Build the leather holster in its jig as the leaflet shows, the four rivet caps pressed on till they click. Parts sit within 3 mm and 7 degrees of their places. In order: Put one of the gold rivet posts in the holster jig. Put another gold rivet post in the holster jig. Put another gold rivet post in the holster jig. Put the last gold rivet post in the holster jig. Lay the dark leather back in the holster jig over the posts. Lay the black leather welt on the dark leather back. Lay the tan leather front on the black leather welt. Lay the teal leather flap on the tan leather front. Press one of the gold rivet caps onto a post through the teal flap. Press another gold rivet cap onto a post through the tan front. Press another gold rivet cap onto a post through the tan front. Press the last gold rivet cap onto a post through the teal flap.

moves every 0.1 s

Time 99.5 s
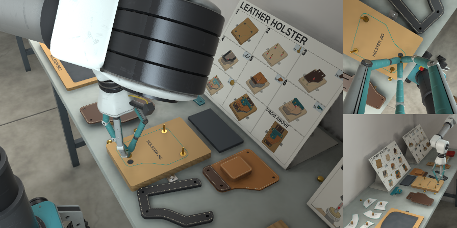C540 R475660406506600507412509453001t500495700i508505700m494504700e498543329

R500515501
R500510501
R500507501
R499504501
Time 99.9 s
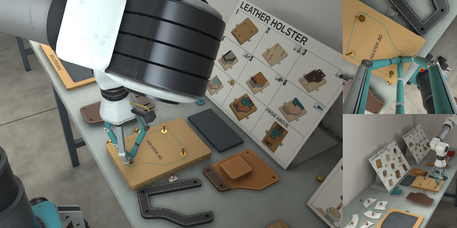C540 R476665406506600507412509453001t500495700i507505700m495504700e498545331

hold
hold
Rt500503499i494497498m505498498
Rt500501499i498499499m502499499
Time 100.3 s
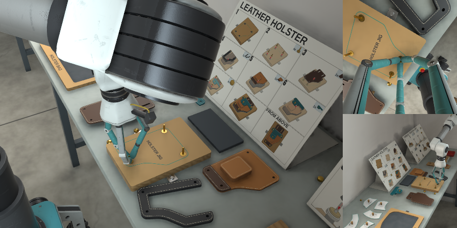C540 R476665406506600507412509453001t500495700i507505700m495504700e498545331

Rt500499500i501500500m499500500
Rt500499500i501501500m499501500
Rt500498500i502501500m499501500
Rt500497500i502501500m498502500
